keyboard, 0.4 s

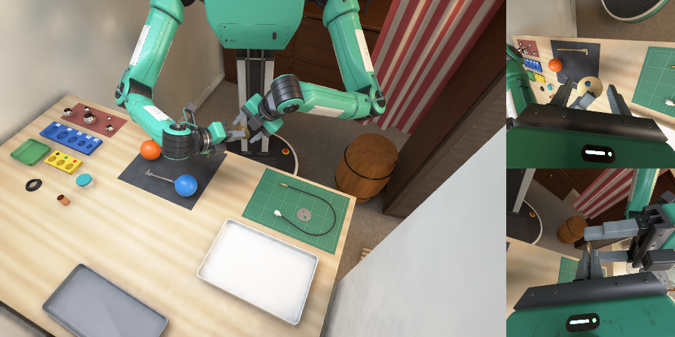R -39 612 561, 74 44 52, 57 -81 -12, 3. L -23 609 578, -51 83 21, 68 54 -49, 64. Base. Camera 842, 0 81 58, 100 0 0

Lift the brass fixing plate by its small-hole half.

R> x3 L> d19 r20 s8 i1 q2 l1
